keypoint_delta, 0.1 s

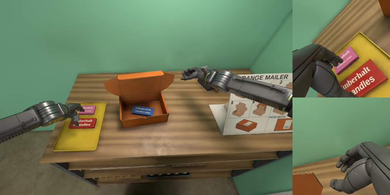R 191 446 525, -77 58 27, 34 0 94, 24, tips 13 21 105, 18 58 105, 4 57 105, -10 58 102, -23 60 92. L -323 555 350, 0 100 0, 3 0 -100, 70, tips 13 2 105, 17 -80 107, 3 -81 105, -11 -82 102, -23 -82 89. Base. Head -3 49. Camera 630, 0 76 65, 100 0 0

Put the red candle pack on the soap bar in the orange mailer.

R500500500502500504499500496t500500500l500499500 L498504499499499496499499505t500499500i500497498m500500500r500500500l500501500 B500500500
